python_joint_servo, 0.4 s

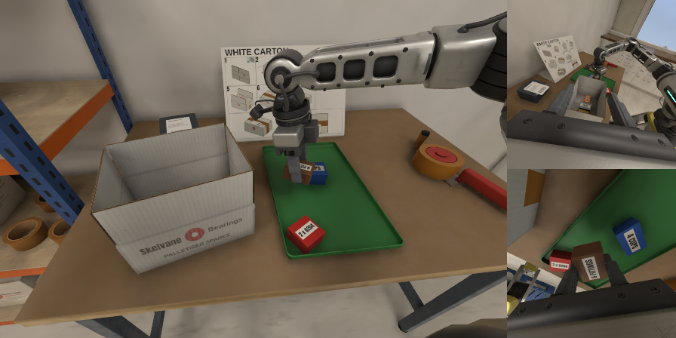R joints 108 44 -112 99 -78 94 4, 425 -247 109, -18 -19 -97, 73 -68 0, 45. L joints 78 62 -42 90 140 -79 135, 447 212 393, 12 -94 -31, -99 -13 -1, 63. Torso joints 327. Base. Head -20 41. Camera 119 -28 428, 71 -25 -66, -34 -94 0
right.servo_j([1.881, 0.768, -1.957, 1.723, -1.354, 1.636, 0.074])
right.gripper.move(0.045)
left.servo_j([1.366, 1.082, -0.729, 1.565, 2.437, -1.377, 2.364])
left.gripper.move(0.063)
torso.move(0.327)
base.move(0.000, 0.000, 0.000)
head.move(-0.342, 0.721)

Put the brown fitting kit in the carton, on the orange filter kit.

right.servo_j([1.927, 0.753, -1.913, 1.718, -1.316, 1.696, -0.005])
right.gripper.move(0.036)
left.servo_j([1.364, 1.085, -0.729, 1.566, 2.438, -1.377, 2.363])
head.move(-0.340, 0.721)
